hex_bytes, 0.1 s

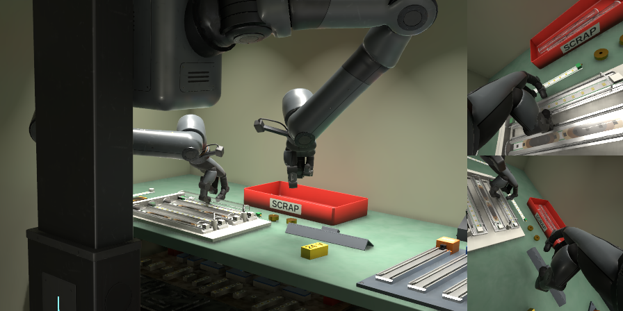R 150 335 1590, 0 100 0, 19 0 98, 19, tips 17 22 107, 26 71 109, 6 44 74, -13 40 67. L -49 434 1829, -5 100 -6, -48 -8 -87, 12, tips 17 -26 108, 26 -65 109, 6 -45 63, -14 -42 56. Base. Camera 1331, 0 16 99, 100 -2 0

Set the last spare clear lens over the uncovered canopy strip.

800800800800800800CC28008008008008008008008008008008008008017F180A7C97FF802FFF800800800800800800800800800800800800800800800
